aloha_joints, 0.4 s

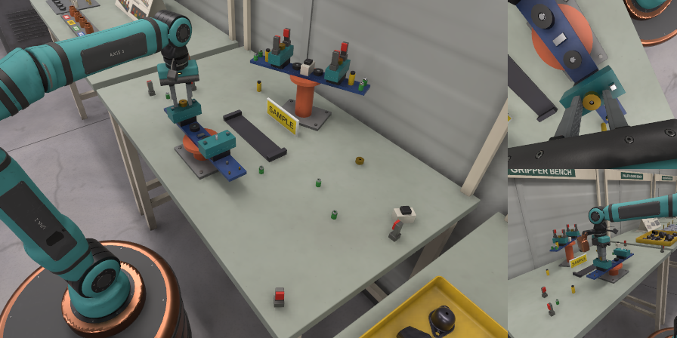R joints -25 -15 109 0 85 -53, 461 190 154, 0 0 -100, -98 20 0, 32. Base. Camera 221 -806 787, 32 67 -67, 90 -44 0
[-0.444, -0.260, 1.909, -0.002, 1.490, -0.930, 0.29, 0.000, 0.000, 0.000]

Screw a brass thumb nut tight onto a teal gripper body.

[-0.443, -0.260, 1.909, -0.001, 1.489, -2.055, 0.29, 0.000, 0.000, 0.000]
